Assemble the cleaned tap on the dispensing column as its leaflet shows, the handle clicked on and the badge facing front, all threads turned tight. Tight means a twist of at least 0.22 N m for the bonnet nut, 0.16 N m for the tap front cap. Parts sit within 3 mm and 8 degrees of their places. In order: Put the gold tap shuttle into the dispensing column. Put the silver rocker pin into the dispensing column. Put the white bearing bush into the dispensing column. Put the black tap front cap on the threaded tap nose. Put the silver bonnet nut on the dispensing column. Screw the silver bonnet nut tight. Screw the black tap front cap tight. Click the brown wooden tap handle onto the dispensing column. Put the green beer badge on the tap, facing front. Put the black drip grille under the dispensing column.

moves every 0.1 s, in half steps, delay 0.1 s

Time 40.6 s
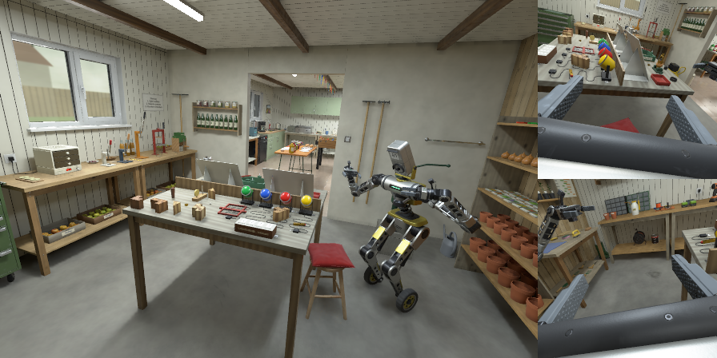C516 R679622738490507401401496510110e720677814 L710608613415507553553502585110e811650591

hold
R500496500 L500496500
R500488500e500488500 L500488500e500488500
R500476500e501476498 L500476500e500476500
R500464500e501464498 L500466500e500466500
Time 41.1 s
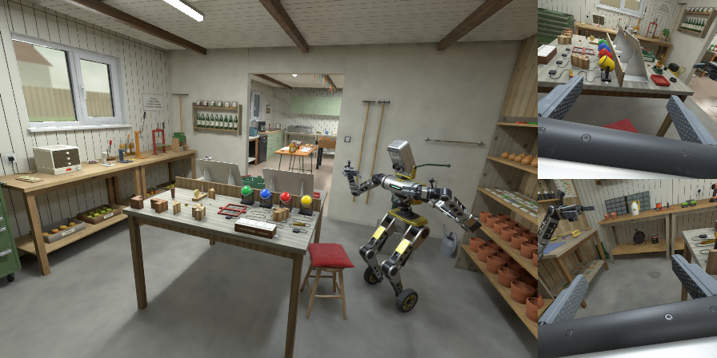C516 R679620738490507401401496510110e720675814 L710606613415507553553502585110e811649591

R500456500e499456502 L500456500e500456500
R500448500e494450504 L500446500e499448497
R500448500e494452504 L500448500e499450497
R500456500e497456501 L500456500e500456500
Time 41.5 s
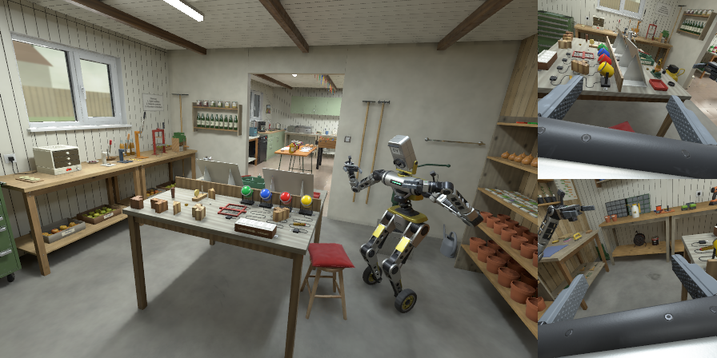C516 R679609738490507401401496510110e719666814 L710595613415507553553502585110e811639590

R500460500e500460500 L500460500e500460500
R500462500e503462499 L500462500e500462500
R500462500e503460499 L500462500e500462500
R500460500e501460498 L500460500e500460500
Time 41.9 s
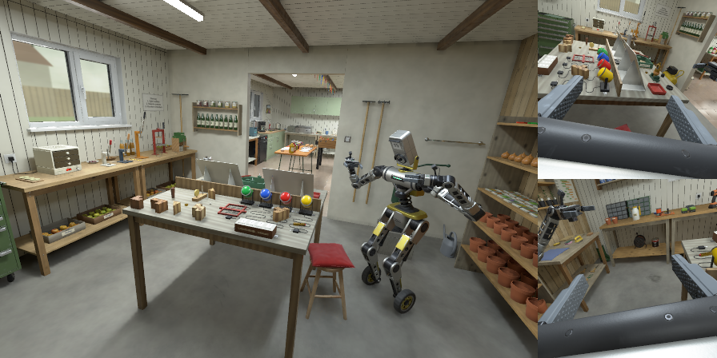C516 R679600738490507401401496510110e719657815 L710586613415507553553502585110e811630590

R500458500e500460500 L500460500e500458500
R500460500e500460500 L500460500e500458500
R500462500e502460501 L500460500e500460500
R500460500e500460500 L500460500e500460500
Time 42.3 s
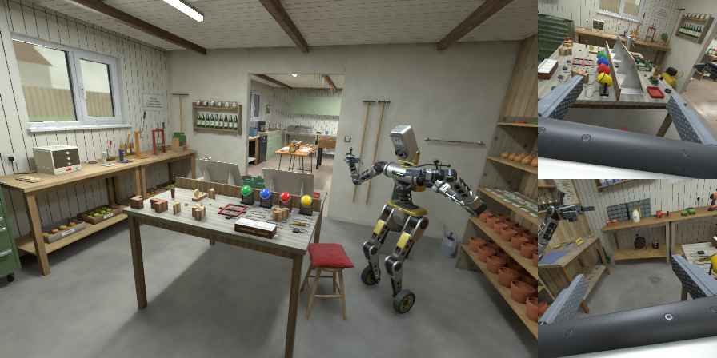C516 R679591738490507401401496510110e719648814 L710577613415507553553502585110e811621590

R500460500e500460500 L500460500e500460500
R500460500e500460500 L500460500e500460500
R500460500e500460500 L500460500e500462500
R500464500e504464497 L500466500e499466502
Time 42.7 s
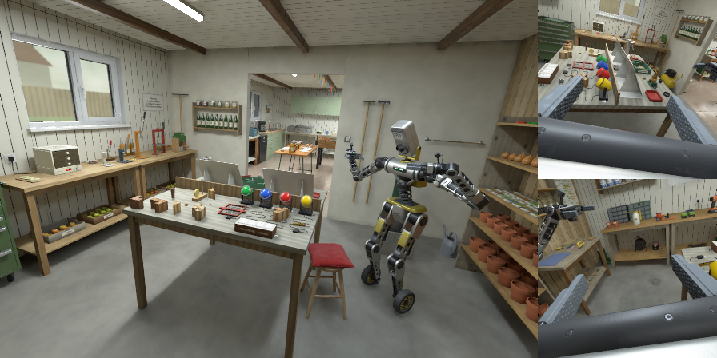C516 R679582738490507401401496510110e719639815 L710568613415507553553502585110e811612590

R500476500e510472494 L500476500e500474504
R500488500 L500488500
hold
hold
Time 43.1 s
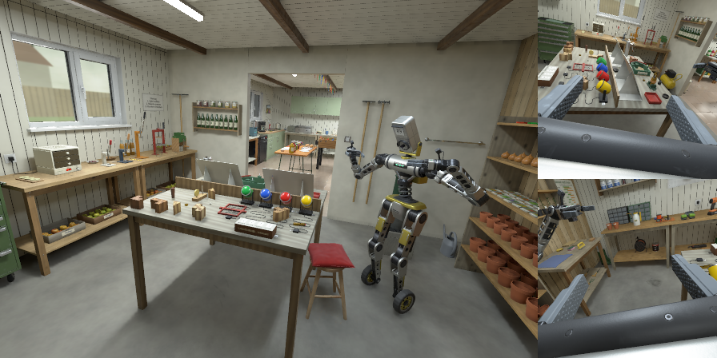C516 R679578738490507401401496510110e720633814 L710564613415507553553502585110e811607591

hold
hold
R499502497500500500460 L497502501502502501460
R488514483504494500460 L485524504506508505460
R475530464509488500460 L471548506509514509460
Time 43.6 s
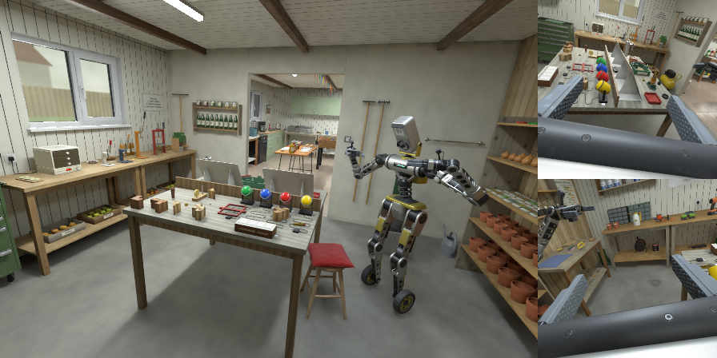C516 R678578738490507401401496510105e720633814 L710564613416507553553501584101e811607591

R461538446512484497476 L452560504506520510478
R455538436513482495500 L441558507502524505500e444516491
R456528435517486493500 L442542519493516492500
R460518435522494491500 L451522532483504479500
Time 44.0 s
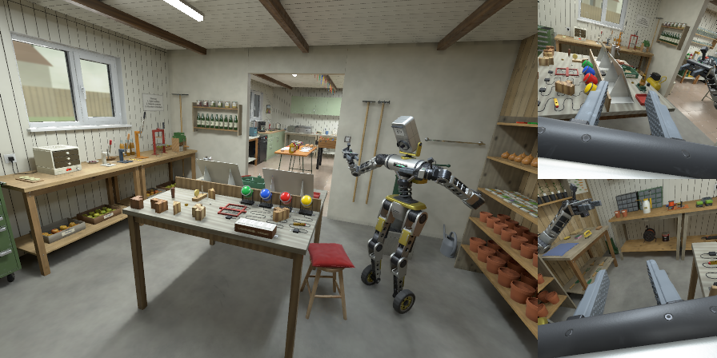C516 R671585727502515401400497498050e712625815 L700576614424499565565501576050e804612590

R475510446526506492500 L466510539478494472500
R490504455529514496500 L477506544479490470500
R506496463529516499500 L485504550482488469500
R513490468529516499500 L492504554482488469500
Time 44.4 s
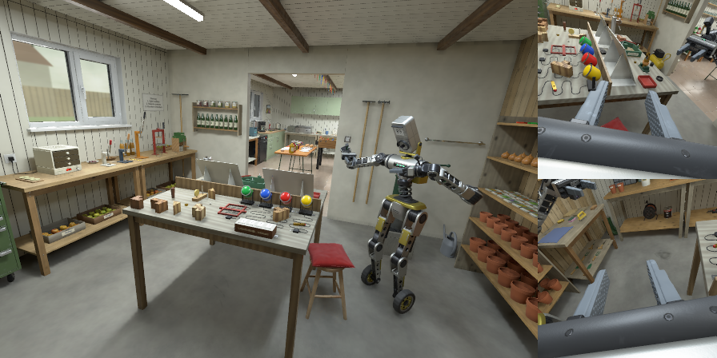C516 R666588715502533406400503499050e699609816 L692579622426522563565500576050e796602586

R521486470528518498500 L499500557482486469500
R527480471528518498500 L506496558482486469500
R531474473528518498500 L515492561482486472500
R533468473528518498500 L522488561482484474500
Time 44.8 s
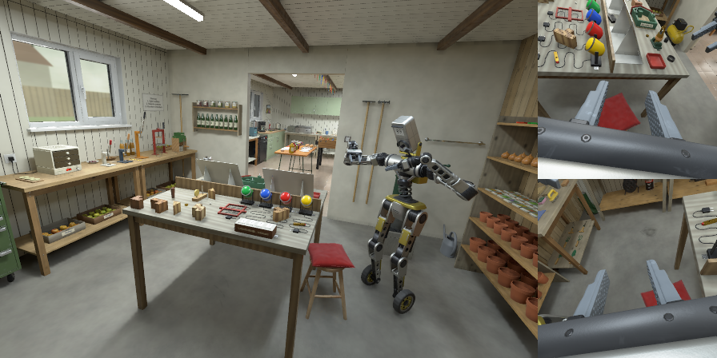C516 R670585708491553416401504513050e689600810 L691579635428547551557497582050e784596584

R537464473528518498500 L530484563482484474500
R538460476525518499500 L534482563482484474500
R534466481521516499500 L534484554484486477500
R525474485514512498500 L527486542488490483500
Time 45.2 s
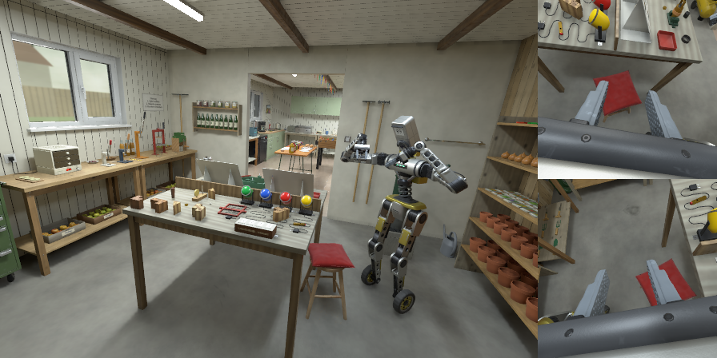C516 R677578702482569430404501527050e676588793 L697576649435567535546498589050e768585586

R515484492507506499500 L516492523494496490500
R505494498503502499500
R500500500
L500500500500500500500
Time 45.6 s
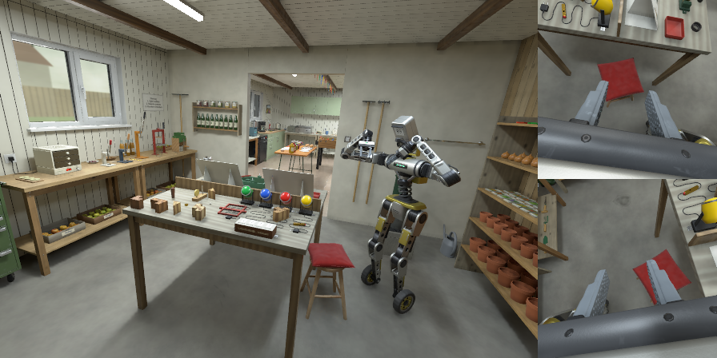C516 R681574700478574437405500532050e673581785 L701574654439574528541500591050e761578589

hold
hold
B500500504
B500500510
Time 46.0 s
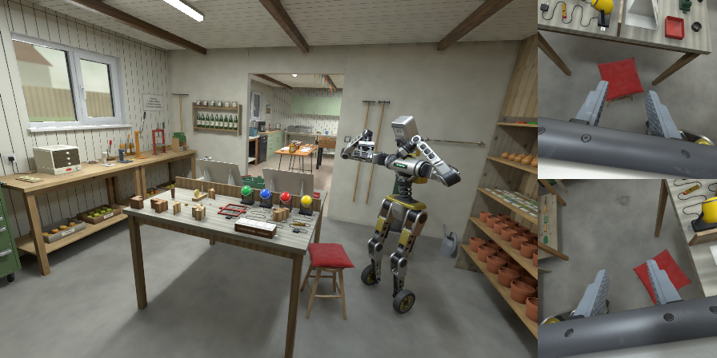C516 R681574700478574437405500532050e673581785 L701574654439574527541500591050e761578589

B499500519
B498500527
R501500498 B498500535
B498500542
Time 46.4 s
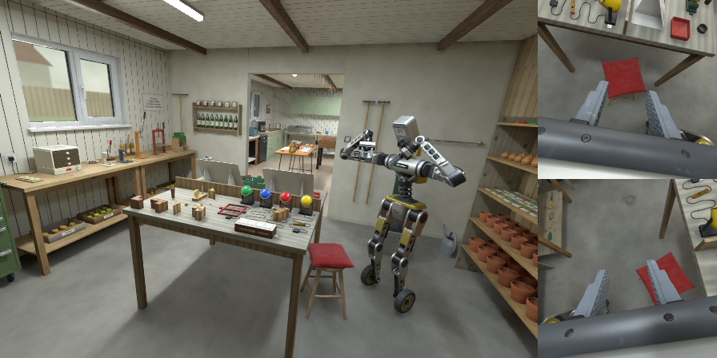C516 R683574694483574435403500526050e670581780 L705574649437574523535500594050e768578589

L501500498 B498500548
B498500555
B497500561
R501500498500498500500 B497500566
